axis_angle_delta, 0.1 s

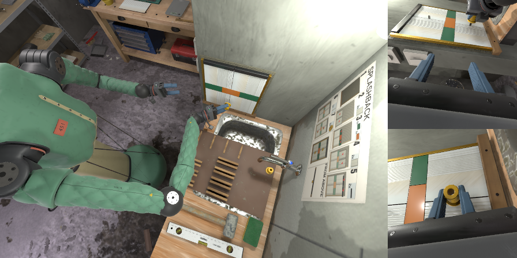R 895 111 115, 98 19 7, 9 -5 -99, 25. L 612 240 197, 99 -12 0, 1 8 -100, 70. Base. Camera 735 -379 1053, -5 38 -93, 99 -12 -10

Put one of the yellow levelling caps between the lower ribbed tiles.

right position: 0.3 0.6 0.0; rotation: 0.16 -0.76 0.63 0.8; gripper: 1.5
base: 0.0 0.0 0.0
